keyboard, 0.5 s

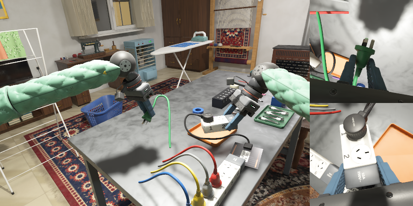R 232 382 632, -58 81 0, 0 0 100, 55. L -51 334 669, 33 94 6, -67 19 72, 23. Camera 498, -4 40 91, 100 9 0

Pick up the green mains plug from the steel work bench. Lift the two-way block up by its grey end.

R> a17 r2 s1 q5 x10 L> d66 r40 s16 i12 e6 l16 x9
